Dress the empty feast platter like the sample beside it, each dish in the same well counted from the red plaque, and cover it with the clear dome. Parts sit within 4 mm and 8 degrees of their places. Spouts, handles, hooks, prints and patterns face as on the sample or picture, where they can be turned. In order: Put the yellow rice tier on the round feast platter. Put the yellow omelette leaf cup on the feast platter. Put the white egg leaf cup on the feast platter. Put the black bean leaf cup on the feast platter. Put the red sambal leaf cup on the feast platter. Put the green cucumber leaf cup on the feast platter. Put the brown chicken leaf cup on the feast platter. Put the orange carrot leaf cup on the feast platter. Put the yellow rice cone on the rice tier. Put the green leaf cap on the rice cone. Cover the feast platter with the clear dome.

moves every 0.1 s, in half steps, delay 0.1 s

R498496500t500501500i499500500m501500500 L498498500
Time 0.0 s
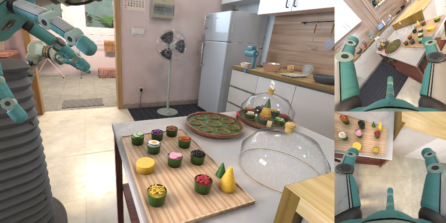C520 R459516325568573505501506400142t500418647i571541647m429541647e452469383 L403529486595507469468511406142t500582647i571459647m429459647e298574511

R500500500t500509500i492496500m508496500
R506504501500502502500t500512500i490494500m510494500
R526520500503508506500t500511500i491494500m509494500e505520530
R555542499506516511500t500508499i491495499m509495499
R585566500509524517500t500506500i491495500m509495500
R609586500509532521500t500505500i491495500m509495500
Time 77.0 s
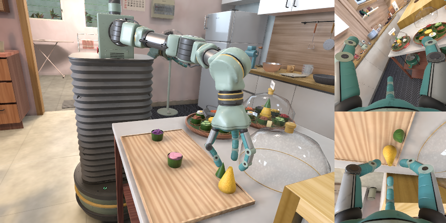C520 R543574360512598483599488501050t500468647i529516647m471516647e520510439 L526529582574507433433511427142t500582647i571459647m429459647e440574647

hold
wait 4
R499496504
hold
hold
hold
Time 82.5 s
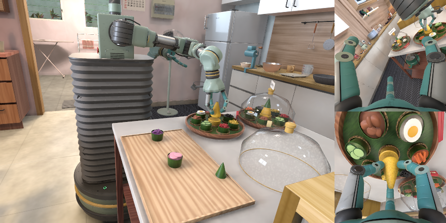C520 R558577467520598495575488565035t500476647i522513647m478512647e529513537 L526529582574507433433511427142t500582647i571459647m429459647e441575647

hold
hold
R499498496
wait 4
R498506498
R498514498498502500500
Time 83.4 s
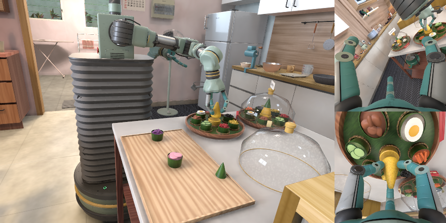C520 R558577466520598495575488565035t500476647i522513647m478512647e530513537 L526529582574507433433511427142t500582647i571459647m429459647e441575647

R498520498
R498518500t500504499i495497498m506497498
R498514500500500500500t500501499i498499499m502499499
Rt500499500i501500500m499500500
Rt500498500i502501500m498501500
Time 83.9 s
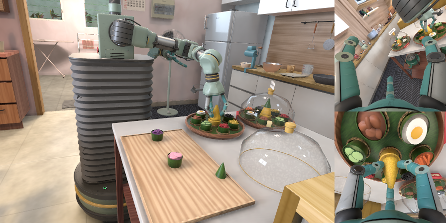C520 R558580466520598494575488565036t500475647i523513647m477513647e529515537 L526529582574507433433511427142t500582647i571459647m429459647e441575647

Rt500497500i503502500m497502500
Rt500496500i504502500m496502500
R498494498t500495500
R498484498m498501500
R498468498
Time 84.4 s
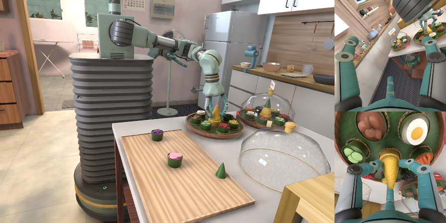C520 R558581466520598494575488565046t500470647i527516647m473515647e529515537 L526529582574507433433511427142t500582647i571459647m429459647e441575647

R498436500
R498410498
R495404485500502500500e513430490
R492418463500504502500t500505500i496498500m505498500
R485452423503510504500i495497500
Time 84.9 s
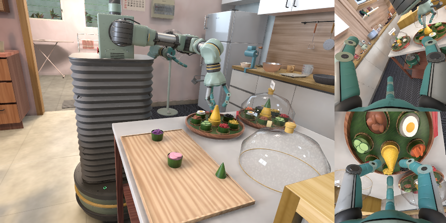C520 R558568465520598494576488564047t500469647i527516647m473515647e530508537 L526529582574507433433511427142t500582647i571459647m429459647e441575647

R479482384503514506500t500505500m505498500
R473506348503520506500t500503499i496498499m504497499
R468516329503522506500t500506498i493496497m508495497
R466520319503524506500t500501500i499500500m501500500
R466520315501524506500t500499501
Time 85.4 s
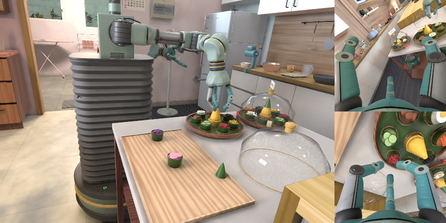C520 R554566442516599494582490556029t500477645i520511645m481511645e538504518 L526529582574507433433511427142t500582647i571459647m429459647e441574647

R464520315501524506500m497502501
R464520315501524506500
R464520315501524506500i501500500m499500500
R464520317501524506500
R465520321501524506500
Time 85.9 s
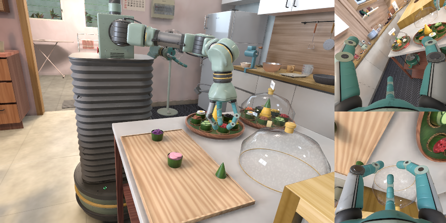C520 R548571402510599494591494541034t500475647i522513646m479512646e538508476 L526529582574507433433511427142t500582647i571459647m429459647e441574647

R466520329499524506500
R472524357499520504500
R478528390499516504500
R487530433
R493530467
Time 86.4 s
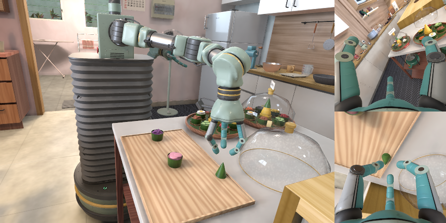C520 R543576377505600494596497529034t500475647i522513646m479512646e528510451 L526529582574507433433511427142t500582647i571459647m429459647e441574647

R496520488
hold
hold
hold
hold
hold
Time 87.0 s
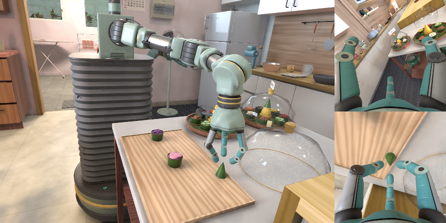C520 R543580374505600493596497528034t500475647i522513646m479512646e525513446 L526529582574508433433511427142t500582647i571459647m429459647e441574647

hold
R497496505
hold
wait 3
R498510502
R498524502500500498500
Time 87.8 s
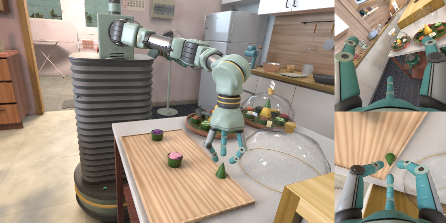C520 R542579374505600493596497528034t500475647i522513646m479512646e525513447 L526529582574507433433511427142t500582647i571459647m429459647e441574647

R498544502
R498554502
R498550502
R496536501t500505500i497498500m503498500
R496520501i496498500m504498500
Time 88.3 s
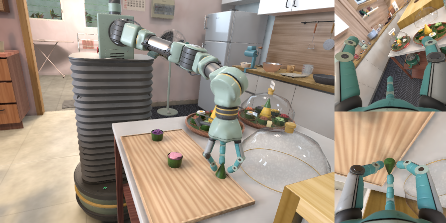C520 R543588375505600493596497528034t500475647i522513646m479512646e524518447 L526529582574508433433511427142t500582647i571459647m429459647e441574647

R496510501t500506500i496498500m504498500
Rt500506500i496498500m504498500
Rt500505500i496498500m504498500
Rt500506500i496498500m504497500
R498494502t500500499i496497500m500499500
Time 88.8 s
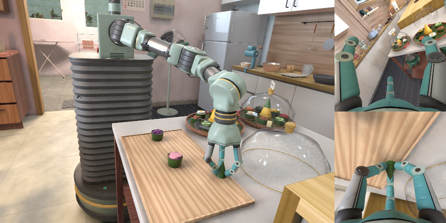C520 R542590374506600493596497528021t500483647i516510647m483510647e523520446 L526529582574507433433511427142t500582647i571459647m429459647e441574647

R501484504i496497500m499500499
R502468510500498500500t500505498i496498498m505496498
R505440532500494500500t500508498i495498497m509495497
R508414562500488500500t500507498i497499497m507496497
R517410603500480500500t500505498
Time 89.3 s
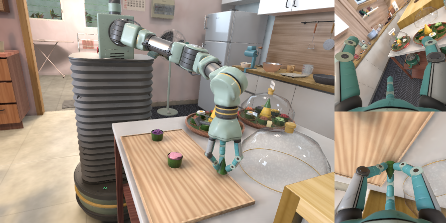C520 R543586376506600493596497529018t500485647i514508646m484510647e524518448 L526529582574508433433511427142t500582647i571459647m429459647e441574647

R522420636500472500500i497498498m506495497e571452638
R527436662500466502500t500505498i496497498e566458657
R528446672500464502500i495497498m507494497e554466669
R529450676502464502500t500506497m508494496
R527452678502464500500
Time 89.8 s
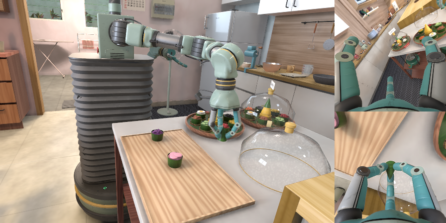C520 R548573403507600494588497547017t500485647i514508646m485510647e537510473 L526529582574508433433511427142t500582647i571459647m429459647e441575647

R529454678502464500500
R527454678500464500500
R529454678500464500500
R529454678500464500500
R529456674502464500500
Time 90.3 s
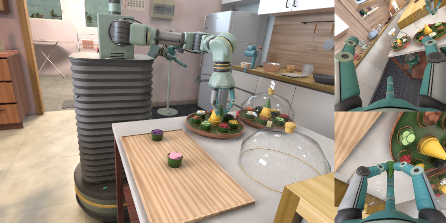C520 R554564437508600496575497566017t500485646i514508646m485510647e540505506 L526529582574507433433511427142t500582647i571459647m429459647e441575647

R527462664502468500500t500504499i497498499m505495498
R520480633502474500500
R514502597500480502500m505495497
R507520558
R503526528
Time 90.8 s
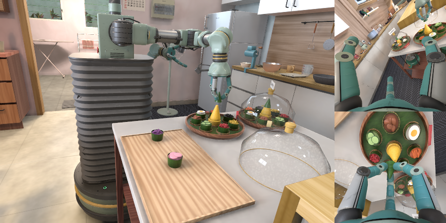C520 R558560465509600497560497580017t500485647i514508646m485509647e532502533 L526529582574507433433511427142t500582647i571459647m429459647e441575647

R500522510
hold
hold
hold
hold
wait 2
